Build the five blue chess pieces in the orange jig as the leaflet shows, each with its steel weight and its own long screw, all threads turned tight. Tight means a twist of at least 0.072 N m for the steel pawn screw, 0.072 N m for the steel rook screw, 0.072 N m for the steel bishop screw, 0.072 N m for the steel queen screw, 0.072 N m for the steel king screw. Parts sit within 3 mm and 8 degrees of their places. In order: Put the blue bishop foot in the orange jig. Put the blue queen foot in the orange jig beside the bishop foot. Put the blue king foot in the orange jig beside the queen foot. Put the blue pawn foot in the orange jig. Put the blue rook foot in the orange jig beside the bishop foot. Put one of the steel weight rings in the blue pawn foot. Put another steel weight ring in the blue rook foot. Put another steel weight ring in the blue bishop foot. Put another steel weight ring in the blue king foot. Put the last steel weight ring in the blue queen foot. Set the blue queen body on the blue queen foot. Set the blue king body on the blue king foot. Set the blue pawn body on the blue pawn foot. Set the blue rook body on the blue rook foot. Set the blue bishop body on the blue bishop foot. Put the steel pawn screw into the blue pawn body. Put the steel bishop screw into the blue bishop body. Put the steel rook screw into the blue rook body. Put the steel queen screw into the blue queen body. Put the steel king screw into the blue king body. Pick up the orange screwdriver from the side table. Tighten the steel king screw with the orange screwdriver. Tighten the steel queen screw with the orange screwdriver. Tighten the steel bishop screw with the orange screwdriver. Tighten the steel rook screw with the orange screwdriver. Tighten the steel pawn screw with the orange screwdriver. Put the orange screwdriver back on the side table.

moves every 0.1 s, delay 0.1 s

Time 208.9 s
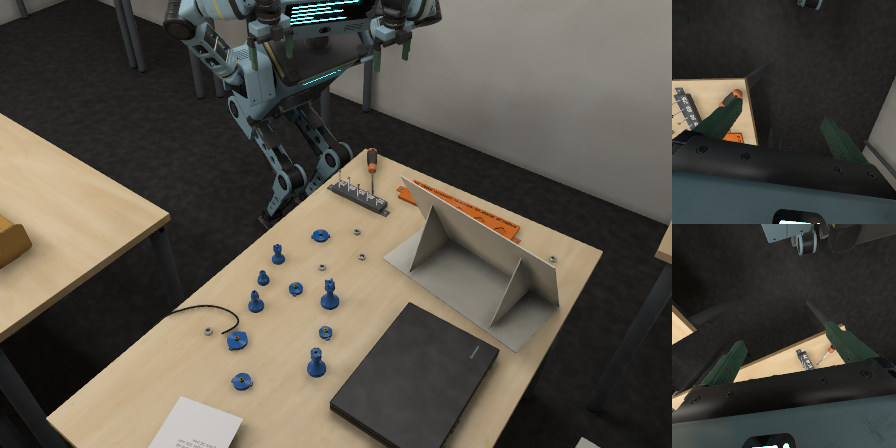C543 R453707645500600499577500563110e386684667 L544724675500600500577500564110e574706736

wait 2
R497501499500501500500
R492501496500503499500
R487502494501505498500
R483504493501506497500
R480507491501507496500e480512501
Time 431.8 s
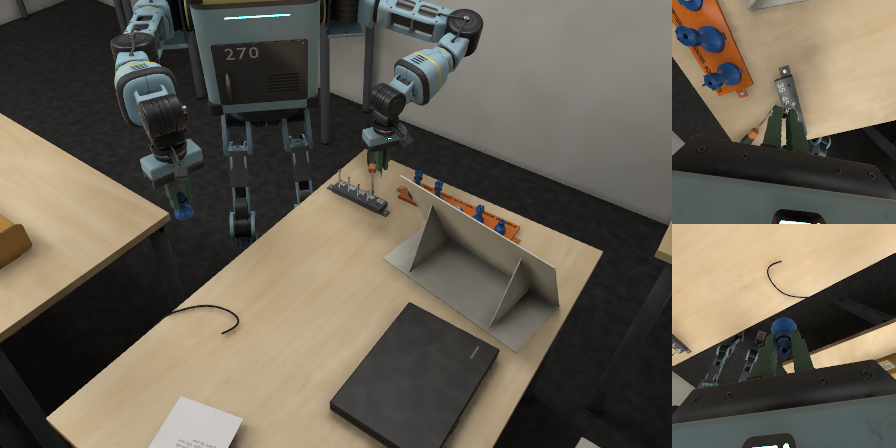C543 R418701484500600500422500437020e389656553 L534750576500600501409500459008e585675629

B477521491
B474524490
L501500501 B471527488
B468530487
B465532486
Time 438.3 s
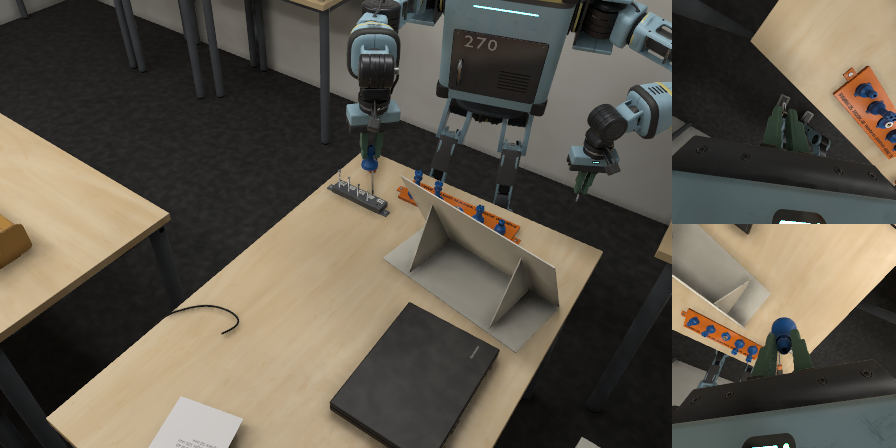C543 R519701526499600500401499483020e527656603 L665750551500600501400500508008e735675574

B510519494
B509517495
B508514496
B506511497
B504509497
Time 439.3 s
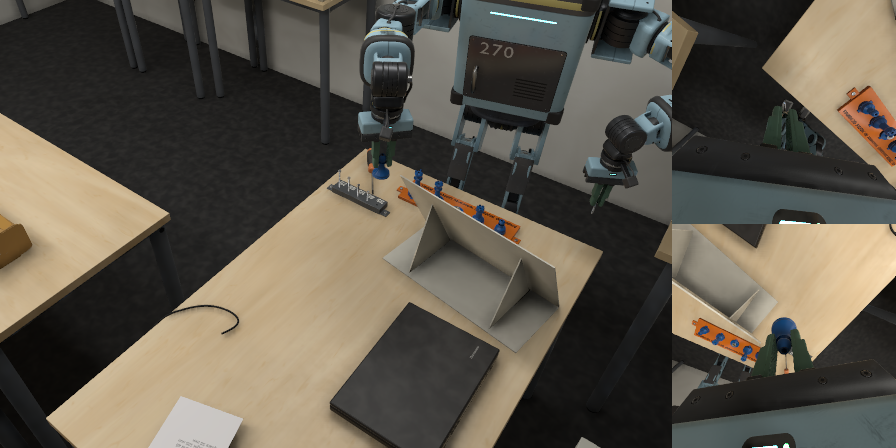C543 R524701519499600500401499485020e535656595 L671750540500600501401500510008e743675560

R499504507500498500500
R499509515500495500500
R497515523500492500500
R497518529500491499500
R500522534500489499500
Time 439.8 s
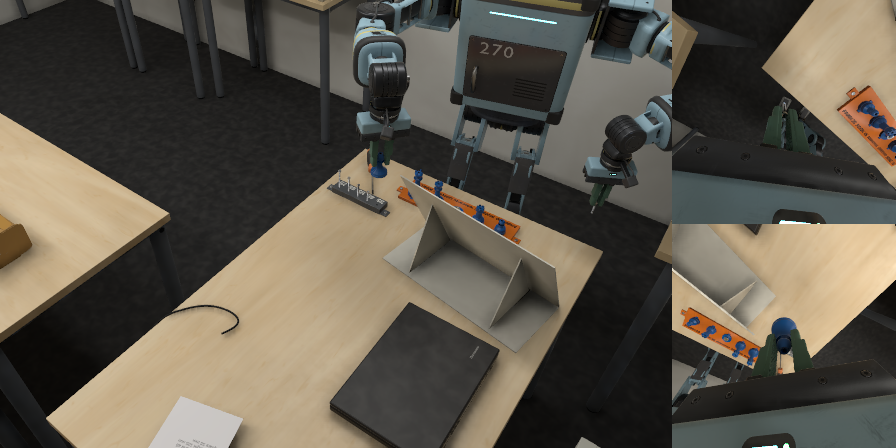C543 R523706527499600500403499476020e524658601 L671750540500600501401500510008e743675560

R505527538500486499500
R512531539500484499500
R520534536500484499500
R528534530501484500500
R535532524501484500500
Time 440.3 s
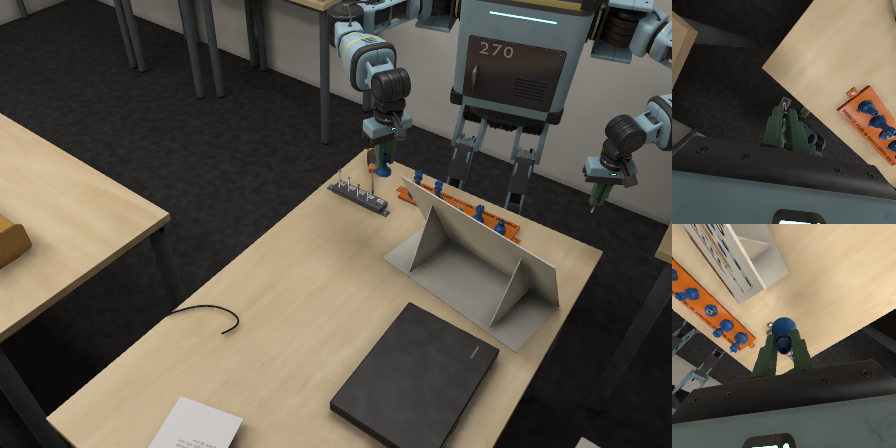C543 R530723547499600499413499451020e506666618 L671750540500600501401500510008e743675560

R540531519500484499500
R542530515500485499500
R544530514500486499500
R545529513500486500500
R544529513500485500500e514513486
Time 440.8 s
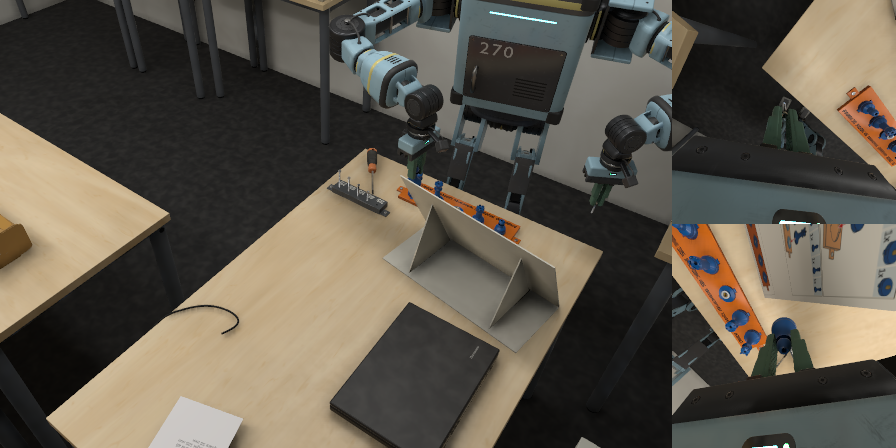C543 R553740556500600500431500428020e507675617 L671750540500600501401500510008e743675560

R543529513500485499500e516513485
R544529514500486499500
R544528514500486500500
R541528513500486500500
R536528511500488499500
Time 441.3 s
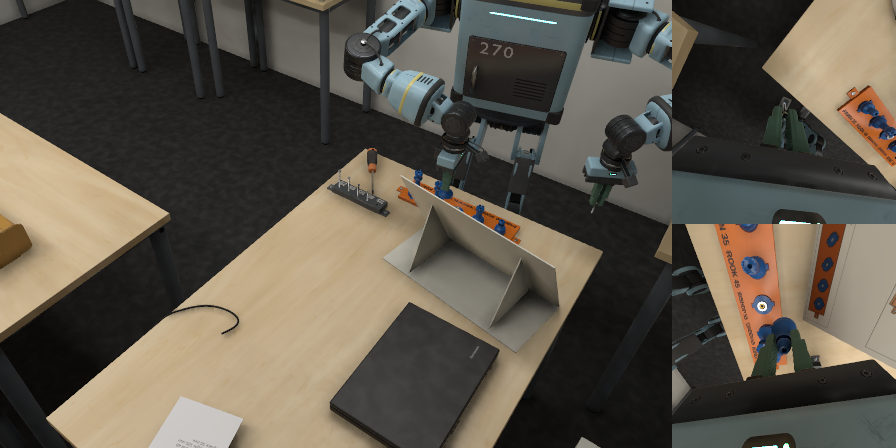C543 R577757563499600500454500411020e517683609 L671750540500600501401500510008e743675560

R526524507500492499500
R513519504500496500500
R504513502
R501506500
hold
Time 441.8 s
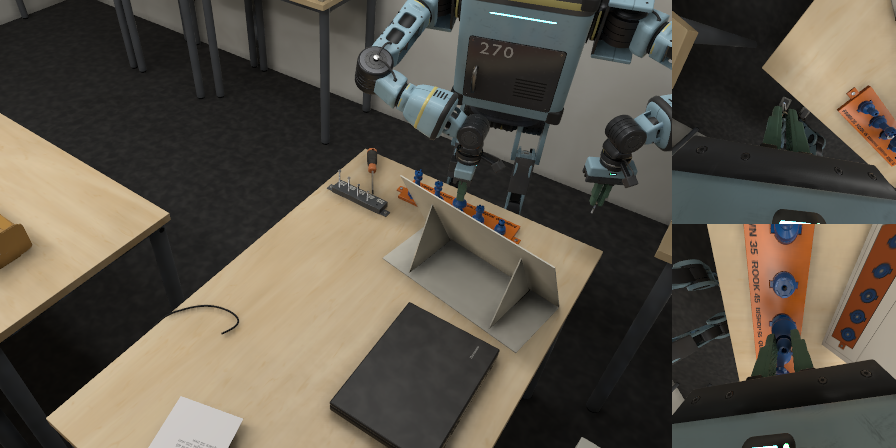C543 R586767566500600500463500407020e525691605 L671750540500600501401500510008e743675560

hold
hold
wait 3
R499503502
R498506503
R497509504
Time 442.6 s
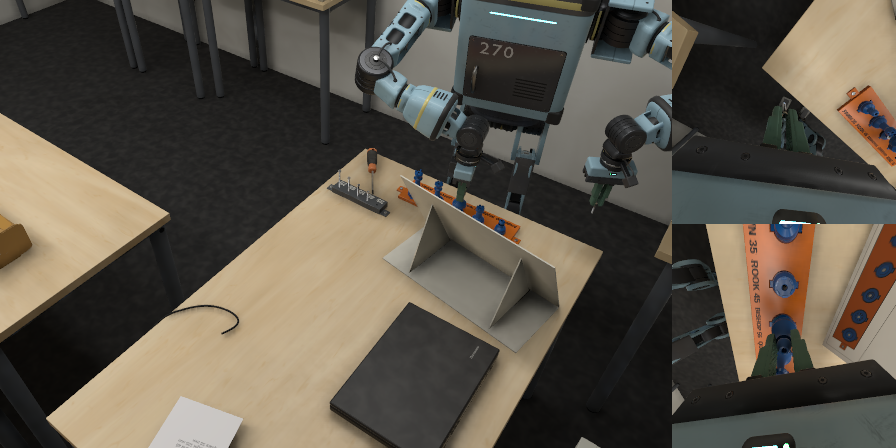C543 R586768567500600500463500407020e525691605 L671750540500600501401500510008e743675560

R498510504
R499509502499500499500
R500507500
R500507500
R501506500
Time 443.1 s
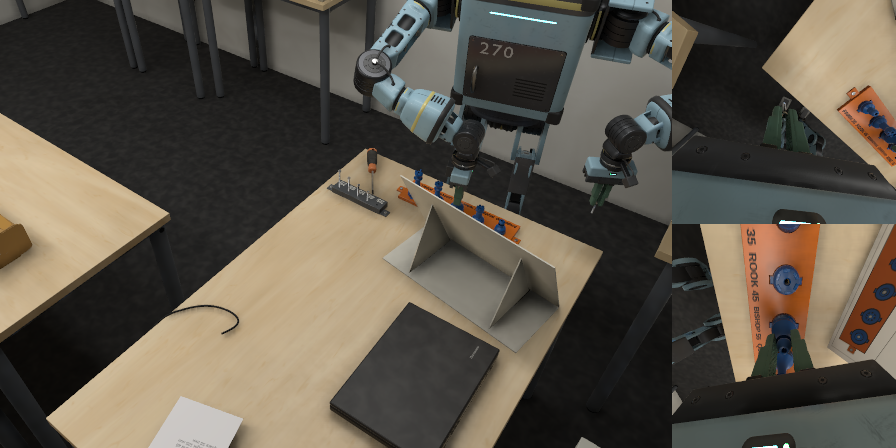C543 R585773568501600500463500407020e524694607 L671750540500600501401500510008e743675560

R501505500
R500504500
hold
hold
R500501500500500501515
R500500500
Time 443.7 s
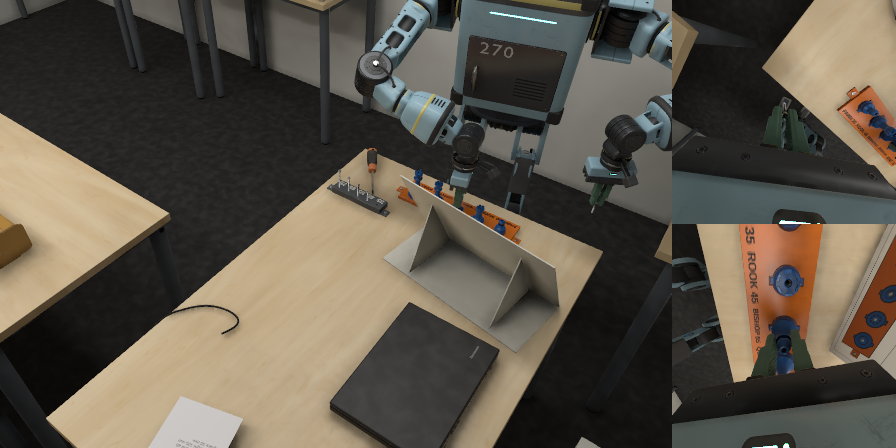C543 R585775568501600500463500407020e525695607 L671750540500600501401500510008e743675560

R499500500500500500500
hold
hold
hold
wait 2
R500491500 L493498501500504500500
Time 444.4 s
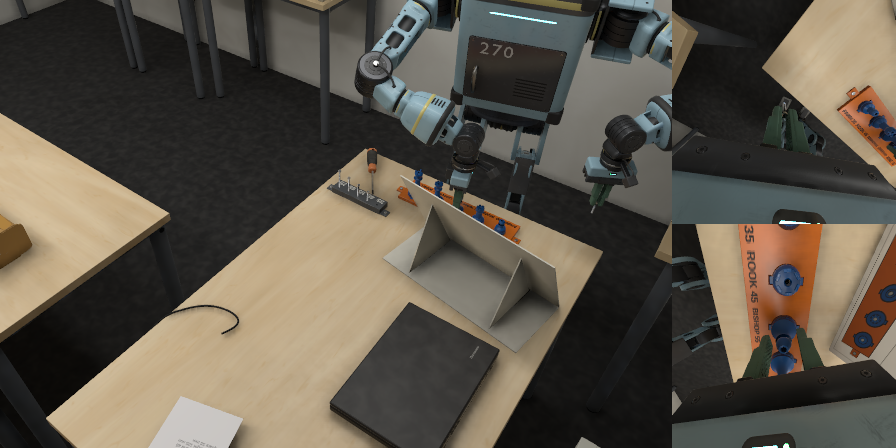C543 R585775568500600500463500407035e525695607 L671750540500600501401500510008e743675560

R500481500 L484496502500509500500
R499469502 L470496504500517500500
R498462507 L457499507500524500500
R496466521 L449500508499528500500
R494477537e481486512 L447500507499529500500e451503476
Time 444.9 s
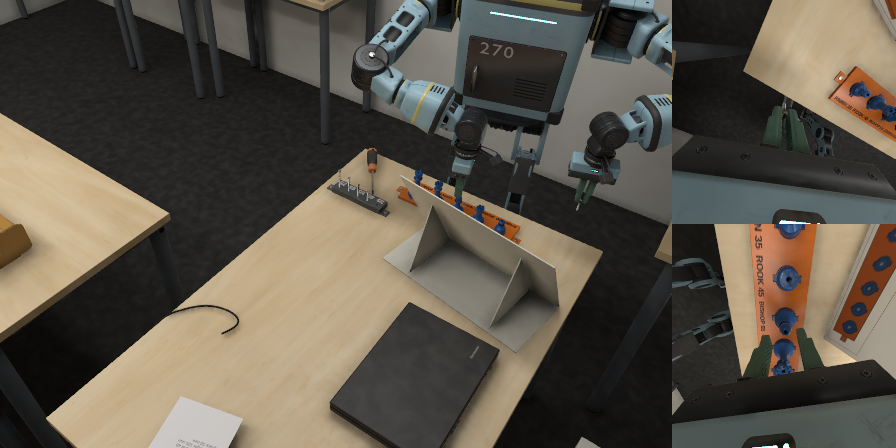C543 R585762569500600499463500407035e521689607 L659749542500600501406500534008e732677553

R493489543 L447499507500529500500e449501479
R494497540 L448500508500529501500e449502484
R496504529 L449502508499529501500
R498506515 L451504507499527501500
R500504506 L462515505500521500500
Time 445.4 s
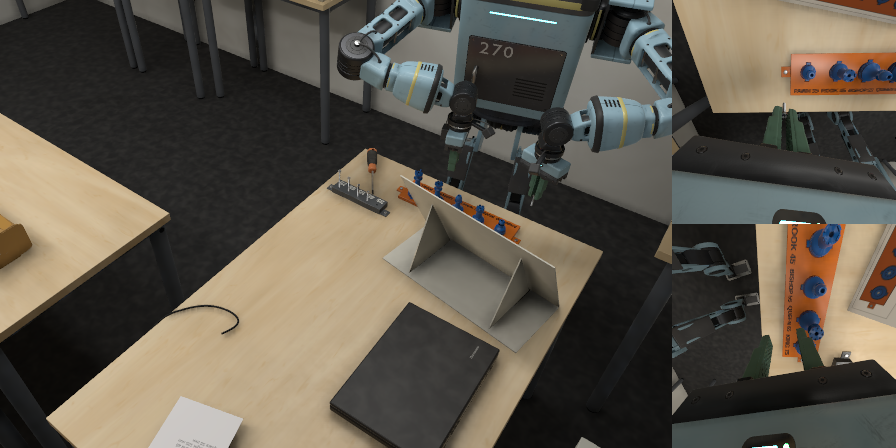C543 R582757589500600499463500407035e512686614 L629749546500600500439500579008e704679543

L475526503500514500500
L488524502500507501500
L497516501
L500508500
hold
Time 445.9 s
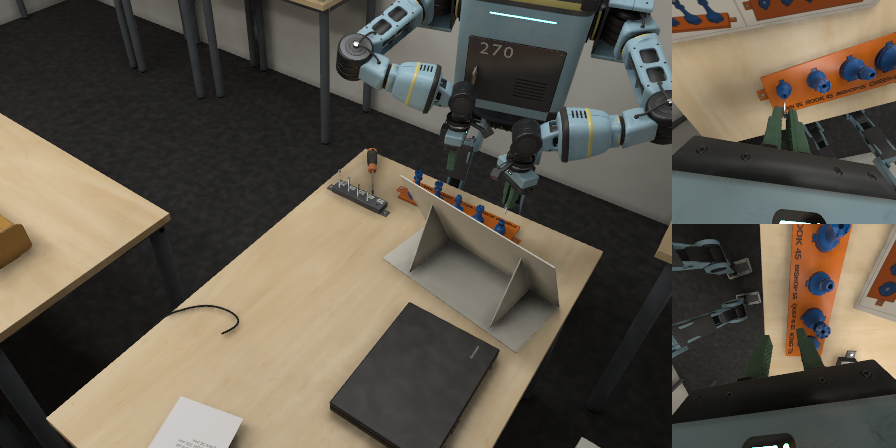C543 R582758590500600500463500407035e512686615 L617759547500600500459500591008e691685542

hold
hold
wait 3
L498503498
L497507497
L497509498
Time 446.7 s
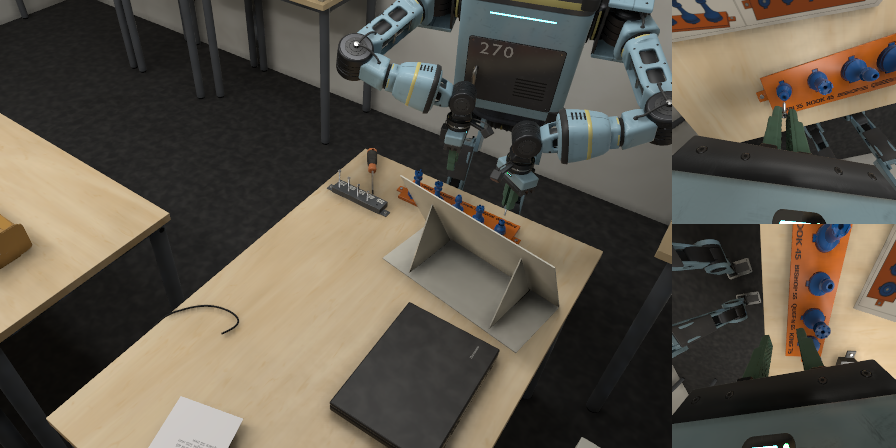C543 R582758590500600500463500407035e512686615 L617760547500600500459500591008e691685543

L499509499
L500509500
L500510500
L500513500
L500515500
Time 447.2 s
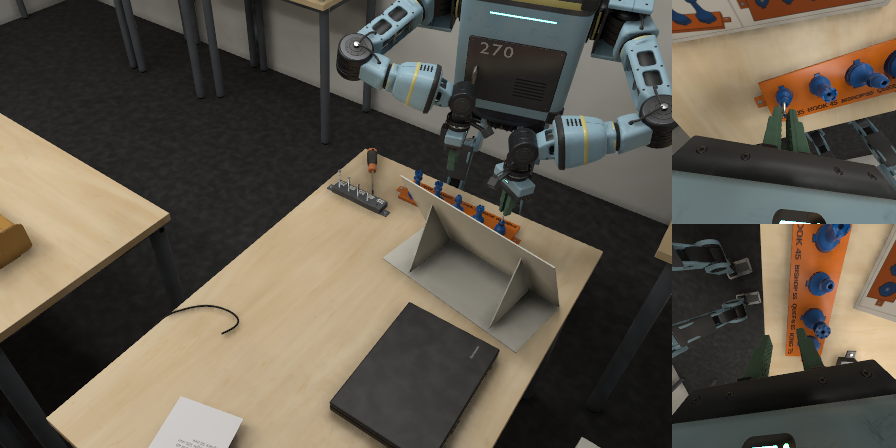C543 R582758590500600500463500407035e512686615 L616765547500600500459500591008e689688543

L500512500
L500509500
L500506500
L500505500
hold
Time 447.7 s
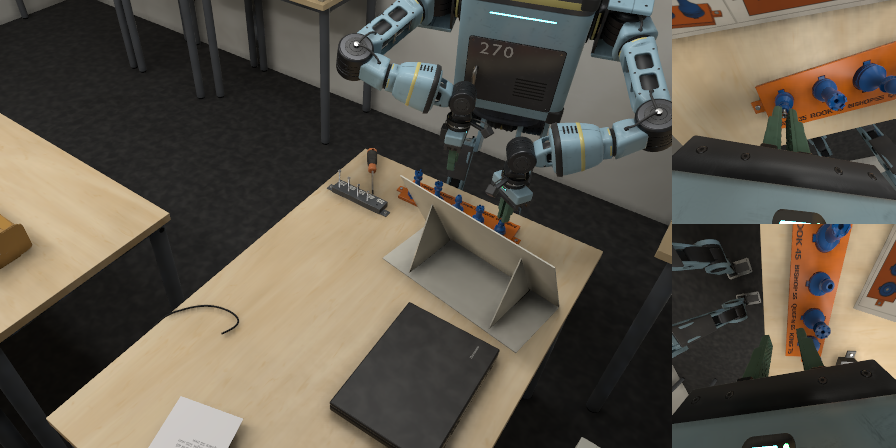C543 R582758590500600500463500407035e512686615 L616771547500600500459500591008e689691544

hold
L500501500500500500513
hold
L500500500
hold
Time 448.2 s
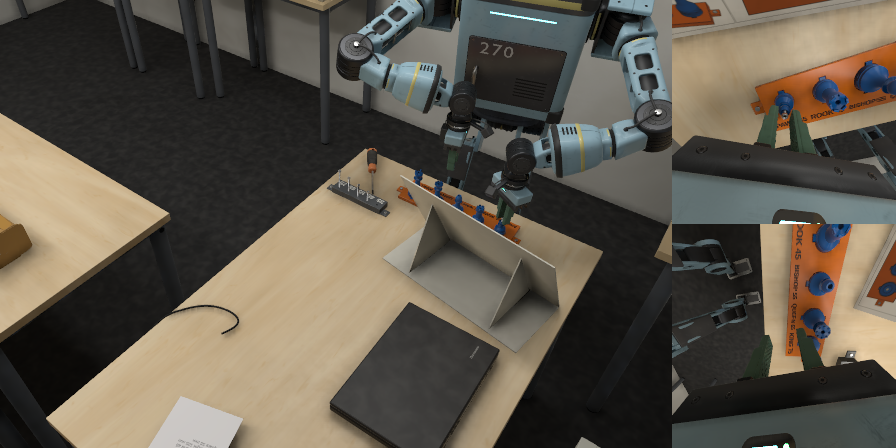C543 R582758590500600500463500407035e512686615 L616772547500600500459500591021e688692544

hold
hold
R493497499500502500489 L500493500
R484495498500505500500 L500484500e501488496
R469496496500510500500 L500474500
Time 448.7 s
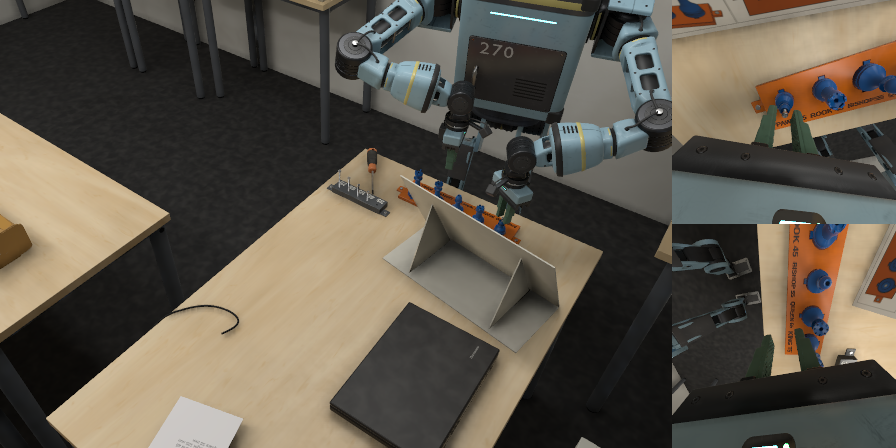C543 R580757590500600500461500408024e511686615 L616770547500600500459500591021e689691544

R455499494500514500500 L500470500
R447501494500516500500 L500476500
R446501494500517500500 L500485500
R446501494501517500500e481489533 L500493500
R446500493500518501500
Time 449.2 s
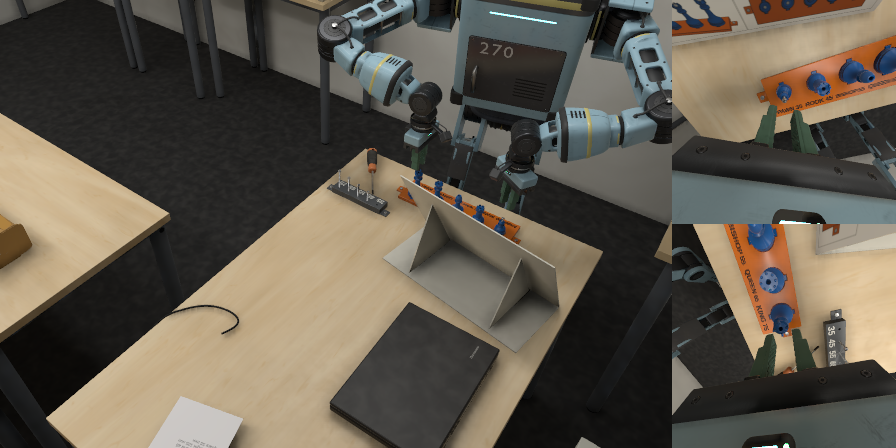C543 R554756587501600500437500422024e499682632 L616758547500600500459500591021e690684542

R446500493500518501500 L500500500
R446501493500517500500
R446501494500517500500
R449504494501516501500
R460514495500513501500
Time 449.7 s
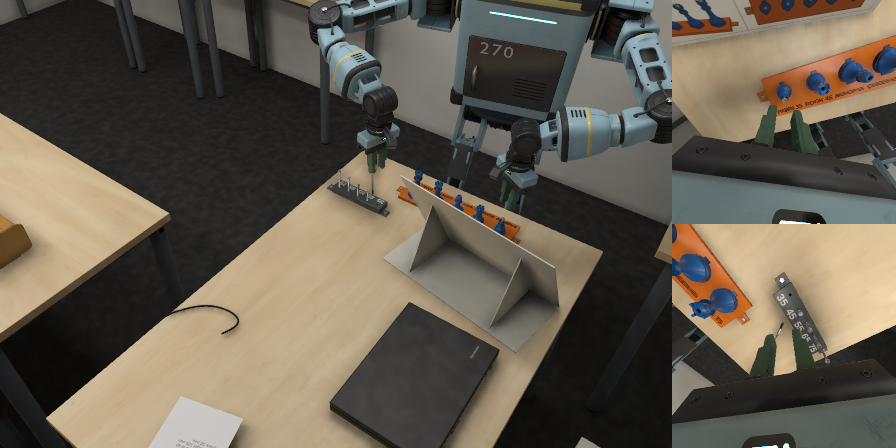C543 R524756584500600500415500448024e492678647 L616758547500600500459500591021e690684542

R472523497500509500500
R485522499500505500500e501505498
R496515499
R500508499
hold
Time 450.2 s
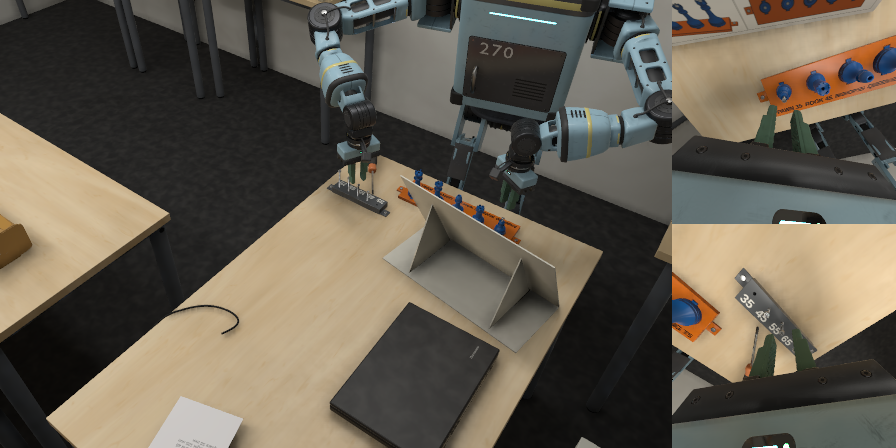C543 R514766582500600500409500458024e492680649 L616758547500600500459500591021e690684542

hold
hold
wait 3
R502505502
R504510503
R503512502
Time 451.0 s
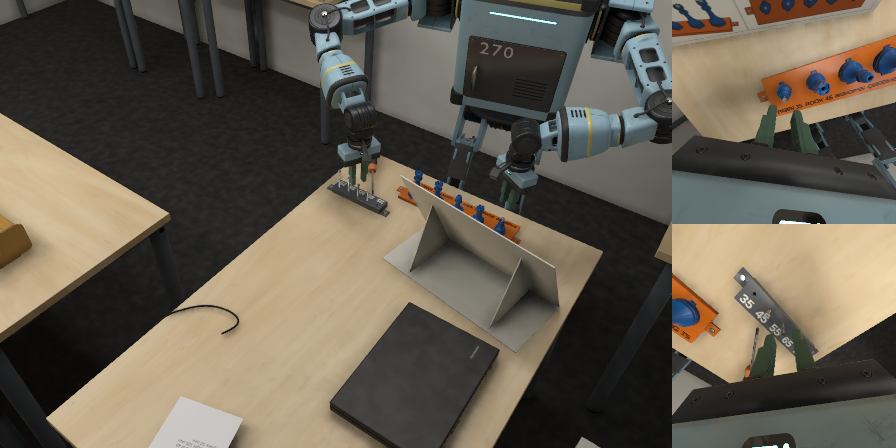C543 R514768583500600500409500458024e492681648 L616758547500600500459500591021e690684542

R501509500
R500505500
hold
hold
R499500500500500500476
hold
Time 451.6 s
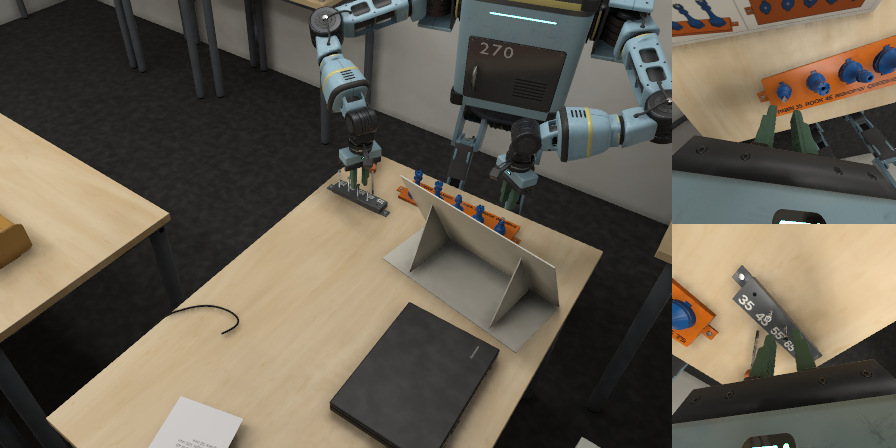C543 R515771583500600500409500458024e493683648 L616758547500600500459500591021e690684542

R500500500
hold
hold
hold
R500493500 L505497499
R500484500 L512495497
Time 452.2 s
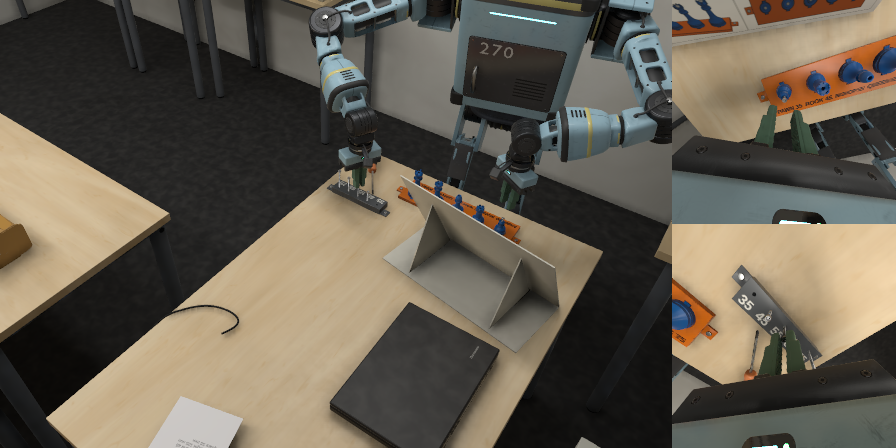C543 R515771583500600500409500458008e493683648 L616758547500600500459500591021e690684542

R500472500 L526496494
R500464500 L539499491
R503459499500499500500 L546500489
R508459498500497500500 L546500489
R519465496501494500500e500486493 L541501491e538492509
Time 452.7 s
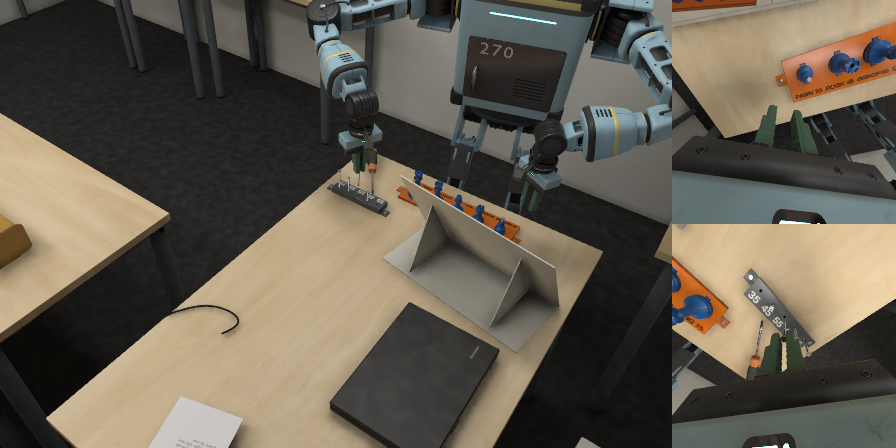C543 R515755583500600499410500457008e491677651 L632756543500600500459500591021e706682543

R531473494501490500500e503489483 L534501492
R540485491500487501500e506495476 L522503494
R546494490500486500500 L511505497
R549498490500485500500 L504504499
R550500489500484499500
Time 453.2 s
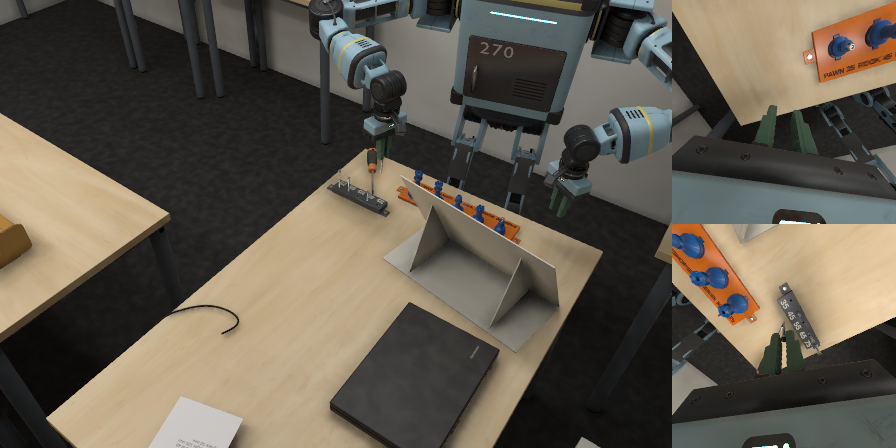C543 R533742579500600500420500441008e493673642 L648757540500600500459500591021e721679547

R550500489500484499500
R549500490500484500500
R549500490500484500500e524501463
R550500489500484499500e526500463
R550499489499485499500
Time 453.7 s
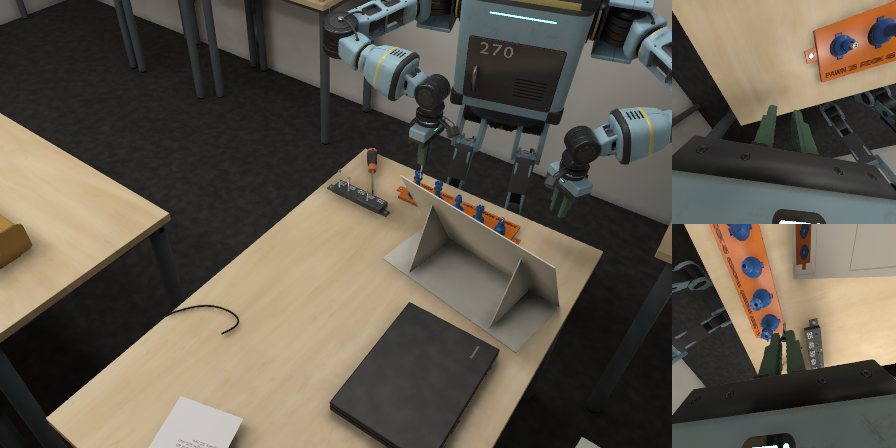C543 R561743573500600500442500419008e504675621 L648758540500600500459500591021e721679548

R547501491500485500500
R539505491500487500500
R530513494500491499500
R517514497499495499500
R506512499
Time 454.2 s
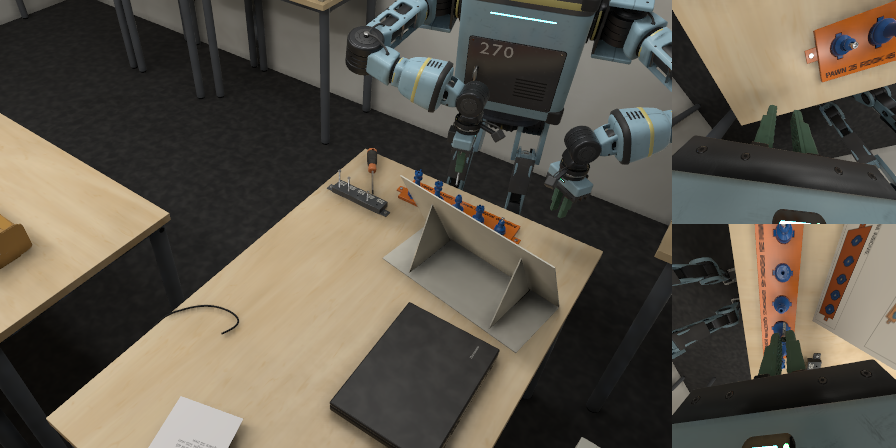C543 R584745568500600501464500407008e519678605 L648758539500600500459500591021e721679548

hold
R499502500
L501500500
hold
hold
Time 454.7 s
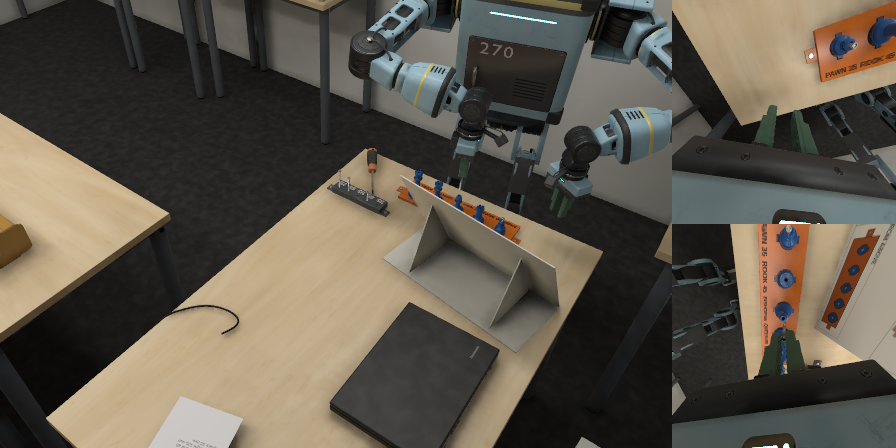C543 R585749568500600500465500406008e520680605 L648758540500600500459500591021e721679548

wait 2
R501504501
R502508501
R502510501
R501510500
R500510500
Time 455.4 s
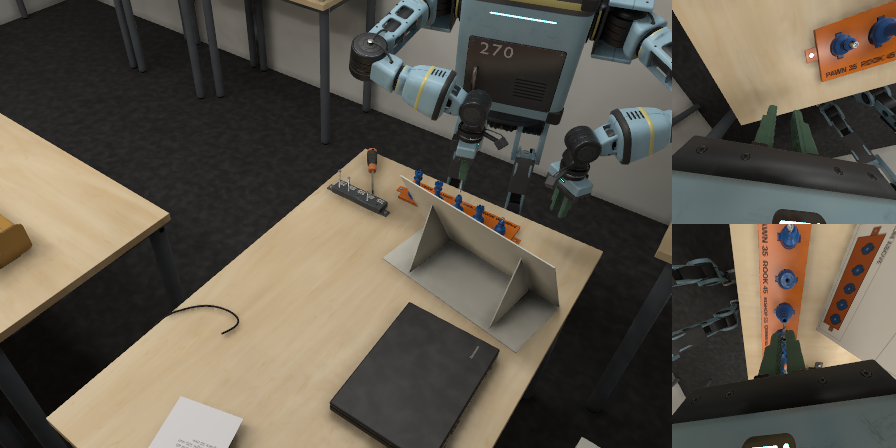C543 R586751568500600500465500406008e521682605 L648758540500600500459500591021e721679548

R500510500
R500515500
R500520500
R501520500
R500517500
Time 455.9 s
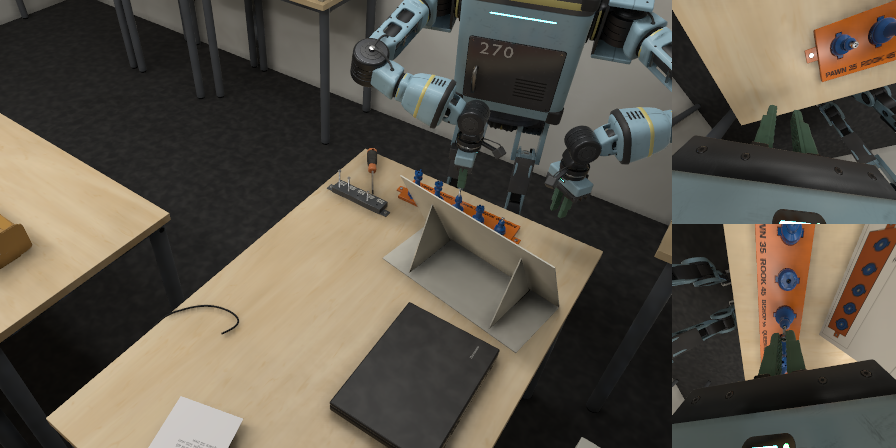C543 R586759568500600500465500406008e522686605 L648758540500600500459500591021e721679548

R500513500
R500509500
R500507500
R500505500
R500503500
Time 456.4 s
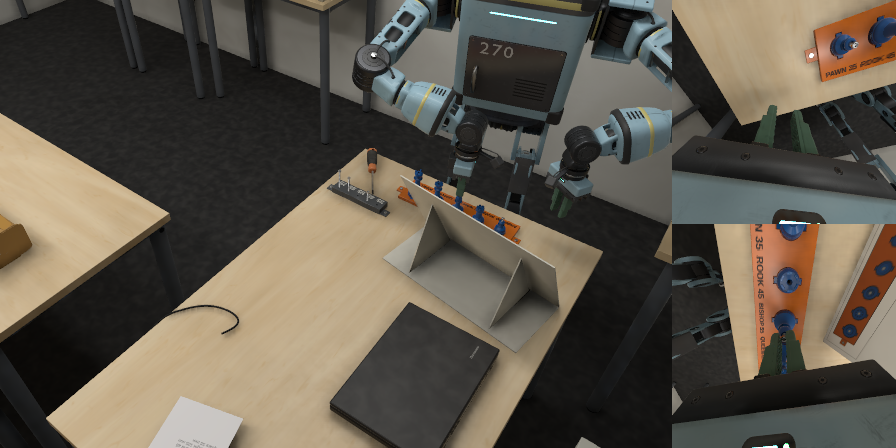C543 R586766568500600500465500406008e523690606 L648758540500600500459500591021e721679548

hold
hold
R500500500500500500513
hold
hold
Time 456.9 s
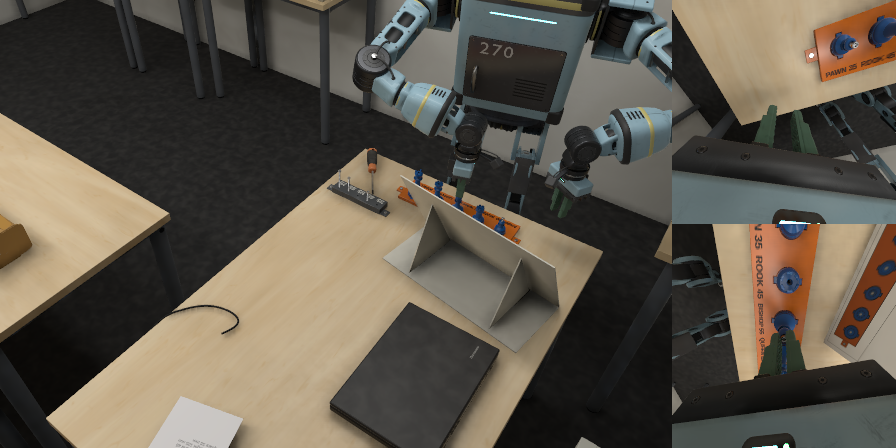C543 R586767568500600500465500406014e523690606 L648758540500600500459500591021e721679548

hold
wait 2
R500492500500500500503
R498484500500501500500
R488476502500504500500e488483504
R475474504501508500500
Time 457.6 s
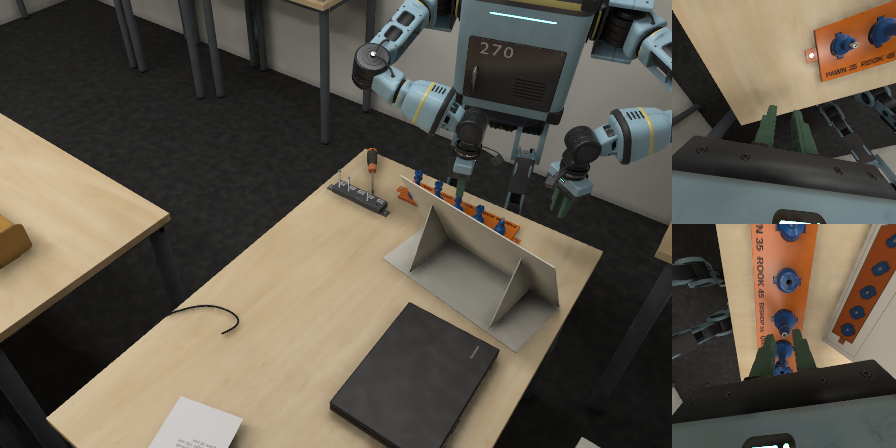C543 R585763568500600499465500406024e523688606 L648758540500600500459500591021e721679548

R462483505501513500500
R453495506500516500500
R450500507500517500500
R449500507501518500500
R450500508501518500500
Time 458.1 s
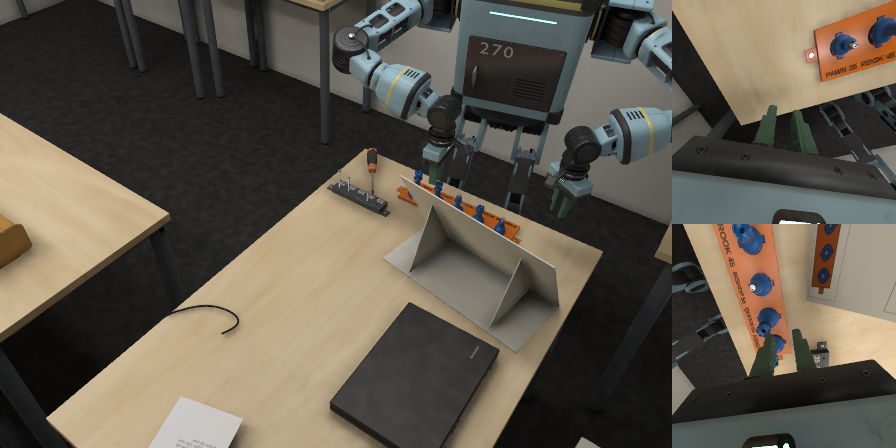C543 R564756571500600500443500418024e508682618 L648758540500600500459500591021e721679548

R450501507500518501500e479493532
R449501507500517501500e482492531
R449501507500517500500e484494530
R451505507500517500500
R455510506500516500500
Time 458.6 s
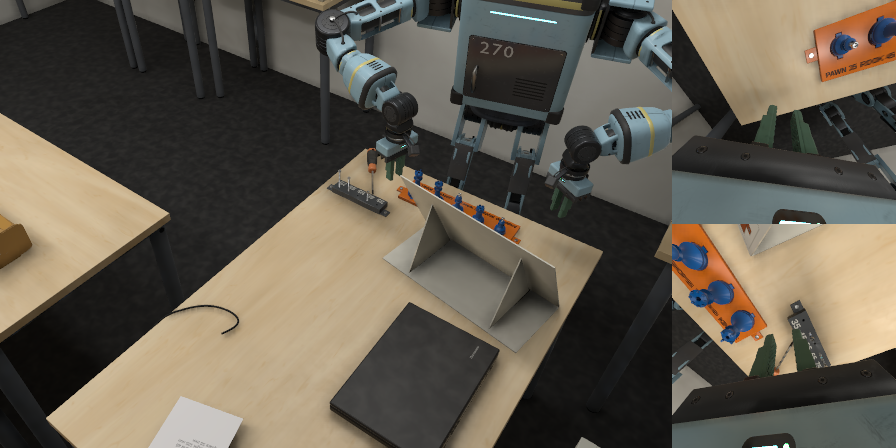C543 R536756575500600500419500442024e496679636 L648758540500600500459500591021e721679548

R468519504500511500500
R482527503500506501500
R493524501500503501500
R498515500
R500507500500500500500
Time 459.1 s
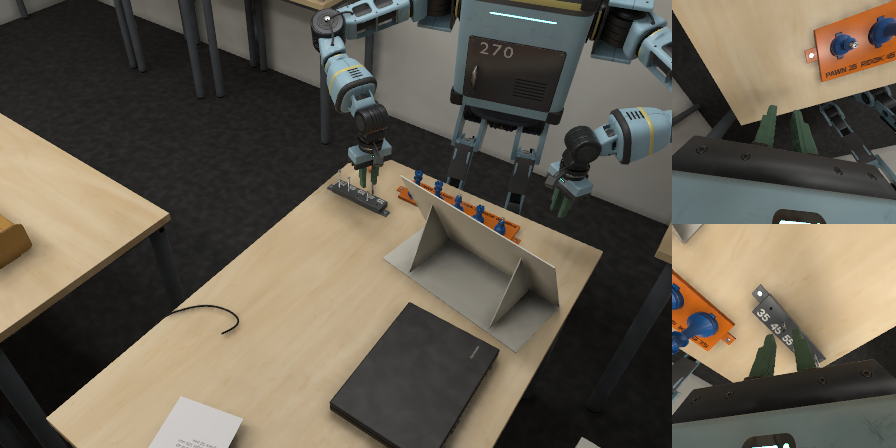C543 R521766578500600500409500458024e494682642 L648758540500600500459500591021e721679548

hold
hold
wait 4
R500503500
R501507501
R501510501
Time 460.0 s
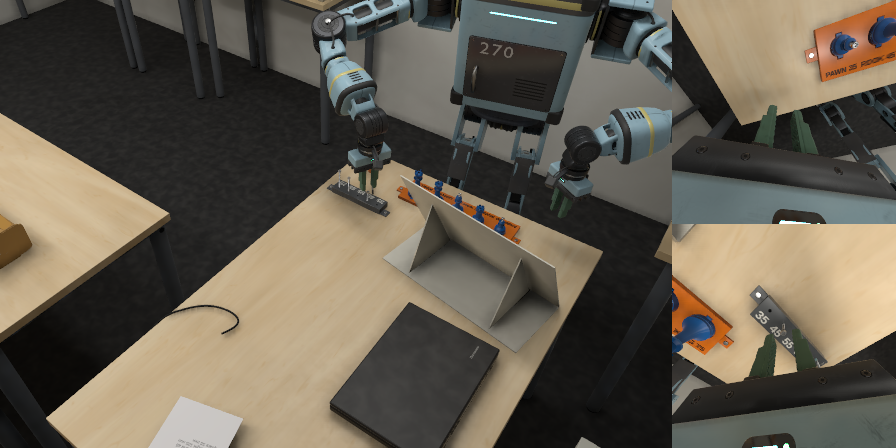C543 R521768578500600500409500458024e495683642 L648758540500600500459500591021e721679548

R501511501
R501509500
R500506500
hold
hold
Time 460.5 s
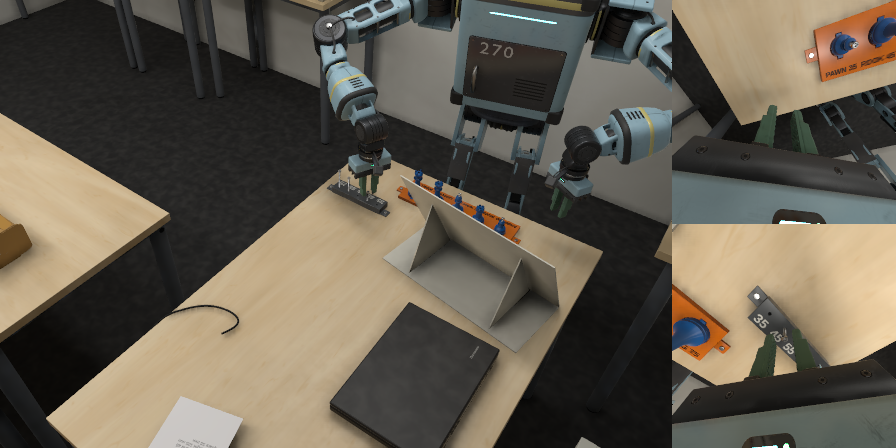C543 R521773578500600500409500458024e496686641 L648758540500600500459500591021e721679548

hold
R500500500500500500476
hold
hold
hold
hold
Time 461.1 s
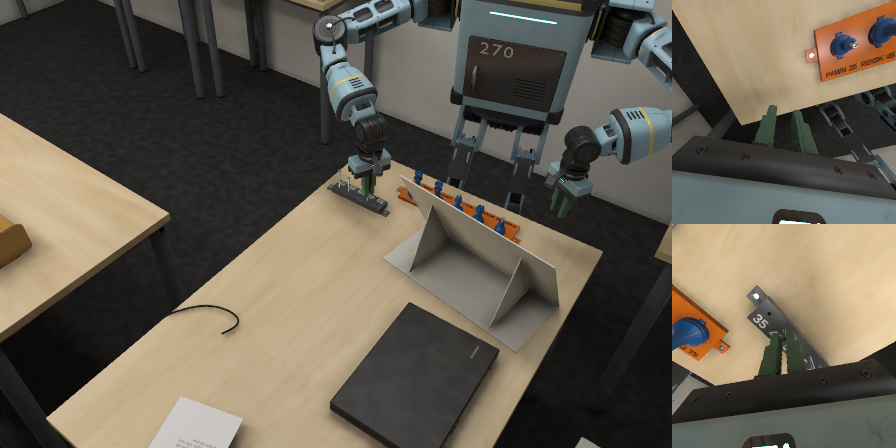C543 R521773578500600500409500458008e496686641 L648758540500600500459500591021e721679548

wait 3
R500491500
R500481500
R500469500e495483504
R501461500
R505456498500498500500
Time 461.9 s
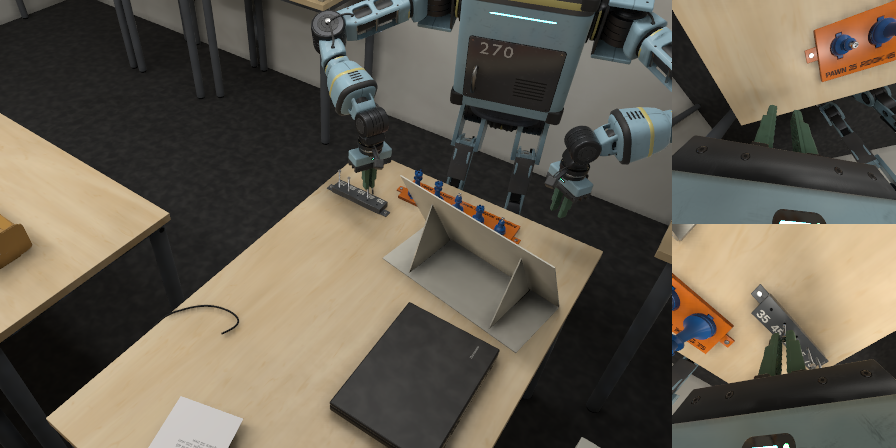C543 R522766578500600500409500458008e494682643 L648758540500600500459500591021e721679548

R512459497501496500500
R525466493501493500500
R539477490500489500500
R548489488500486500500
R552496487500485500500e517500463
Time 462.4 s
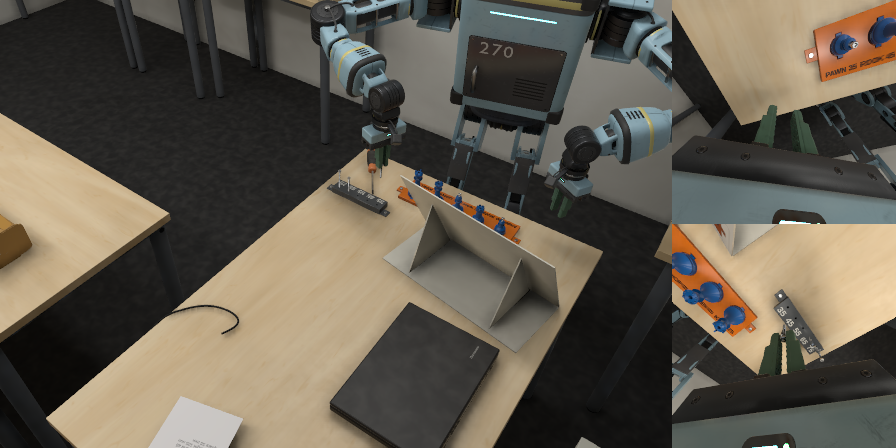C543 R533746575500600500414500448008e494675639 L648758540500600500459500591021e721679548

R553499487500485500500e521500461
R553500487500485500500e524503462
R553500487500485499500e526504463
R553500487500485499500
R553500487499485500500
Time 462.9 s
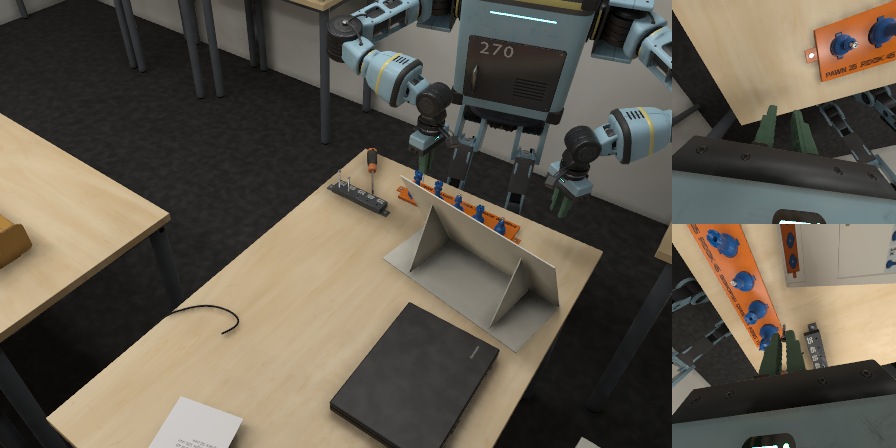C543 R562745568500600500433500426008e507676618 L648758540500600500459500591021e721679548

R553499487499485500500
R552500487500485499500
R551502487500485499500
R542510490500488500500
R532517493499491500500
